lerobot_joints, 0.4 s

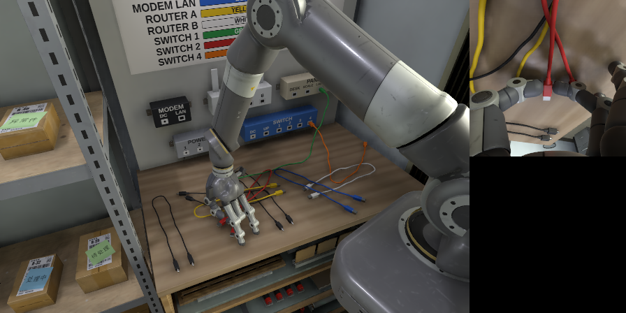R joints -15 53 -4 103 11 37 151, 545 138 9, -12 11 -99, -97 -24 9, 12, tips 0 -19 157, 30 100 173, 0 17 160, -30 95 176. Torso joints 884. Base. Camera 2 438 711, 68 -44 -59, -56 -82 -4
{"j1.pos": -15.2, "j2.pos": 52.6, "j3.pos": -4.2, "j4.pos": 103.1, "j5.pos": 11.5, "j6.pos": 36.5, "j7.pos": 150.8, "grip.pos": 8, "thumb_x.pos": 0.0, "thumb_y.pos": -18.6, "thumb_z.pos": 157.0, "index_x.pos": 30.3, "index_y.pos": 99.6, "index_z.pos": 173.4, "middle_x.pos": 0.0, "middle_y.pos": 16.8, "middle_z.pos": 159.9, "ring_x.pos": -30.3, "ring_y.pos": 94.9, "ring_z.pos": 176.4, "t1.pos": 884.4, "forward.pos": 0.0, "left.pos": 0.0, "turn_left.pos": 0.0}

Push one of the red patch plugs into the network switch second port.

{"j1.pos": -14.3, "j2.pos": 52.5, "j3.pos": -3.3, "j4.pos": 104.2, "j5.pos": 12.7, "j6.pos": 34.2, "j7.pos": 150.3, "grip.pos": 12, "thumb_x.pos": 0.0, "thumb_y.pos": -21.6, "thumb_z.pos": 156.0, "index_x.pos": 30.3, "index_y.pos": 95.8, "index_z.pos": 175.4, "middle_x.pos": 0.0, "middle_y.pos": 19.0, "middle_z.pos": 159.1, "ring_x.pos": -30.3, "ring_y.pos": 94.0, "ring_z.pos": 176.4, "t1.pos": 884.1, "forward.pos": -0.1, "left.pos": 0.0, "turn_left.pos": 0.0}
